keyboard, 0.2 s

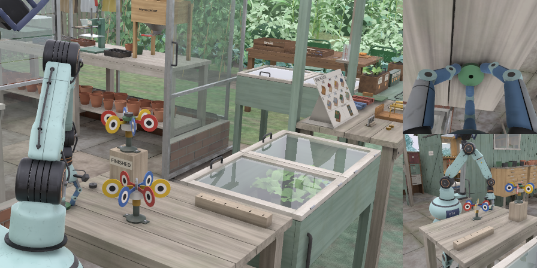R -442 837 1830, 0 100 0, -80 0 -61, 44, tips 0 -27 147, 26 15 147, -29 17 147. Base. Camera 852, 1 29 96, 100 -5 0

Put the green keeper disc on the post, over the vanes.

> x17 thumb 0 9 -5 index -14 -8 -7 middle 12 -7 -6
